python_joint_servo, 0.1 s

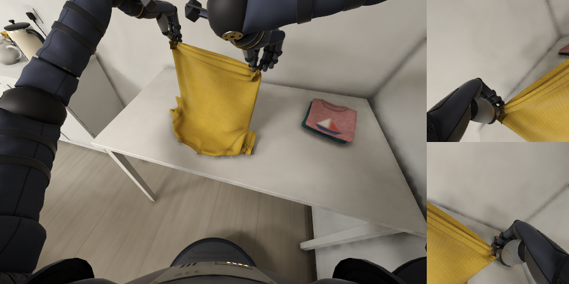R joints 138 16 -120 105 80 -92 115, 556 -114 328, 28 -21 -94, 75 -57 34, 0, tips 15 40 124, 22 52 126, 2 48 124, -12 47 122, -27 49 109. L joints 86 27 -52 64 75 -63 -6, 739 125 327, 28 -21 -94, -75 57 -35, 0, tips 16 -40 124, 22 -53 126, 2 -48 126, -12 -47 122, -27 -49 109. Torso joints 612. Base. Head 0 52. Camera 126 0 536, 62 0 -78, 0 -100 0
right.servo_j([2.407, 0.276, -2.086, 1.827, 1.390, -1.606, 2.002])
right.gripper.move(0.000)
right.move_thumb(0.015, 0.040, 0.124)
right.move_index(0.022, 0.052, 0.126)
right.move_middle(0.002, 0.048, 0.124)
right.move_ring(-0.012, 0.047, 0.122)
right.move_little(-0.027, 0.049, 0.109)
left.servo_j([1.504, 0.463, -0.906, 1.119, 1.307, -1.108, -0.113])
left.gripper.move(0.000)
left.move_thumb(0.016, -0.040, 0.124)
left.move_index(0.022, -0.053, 0.126)
left.move_middle(0.002, -0.048, 0.126)
left.move_ring(-0.012, -0.047, 0.122)
left.move_little(-0.027, -0.049, 0.109)
torso.move(0.612)
base.move(0.000, 0.000, 0.000)
head.move(0.000, 0.901)

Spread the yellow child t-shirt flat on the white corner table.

right.servo_j([2.414, 0.276, -2.077, 1.846, 1.400, -1.617, 2.015])
right.move_thumb(0.021, 0.079, 0.101)
right.move_index(0.018, 0.025, 0.113)
right.move_middle(0.005, 0.039, 0.119)
right.move_little(-0.027, 0.050, 0.109)
left.servo_j([1.492, 0.494, -0.904, 1.178, 1.297, -1.117, -0.074])
left.move_thumb(0.021, -0.078, 0.102)
left.move_index(0.018, -0.026, 0.113)
left.move_middle(0.006, -0.036, 0.118)
left.move_ring(-0.012, -0.048, 0.122)
base.move(0.008, 0.000, -0.007)
head.move(-0.001, 0.901)
